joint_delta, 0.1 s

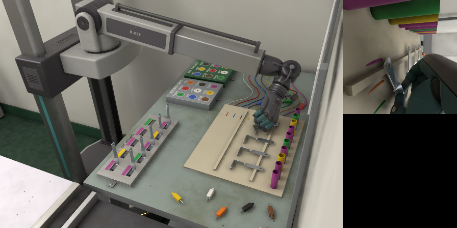R joints -4 79 302 -50 -101 56, 745 -99 809, -62 -28 -73, 40 -92 1, 0, tips 18 41 103, 20 52 102, 6 33 81, -8 30 73, -16 31 64. Torso joints 619. Base. Camera 928 -1008 1517, -40 71 -57, 89 45 -7

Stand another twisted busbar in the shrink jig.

Rt501510495i502492495m500499496r500499496l500499496
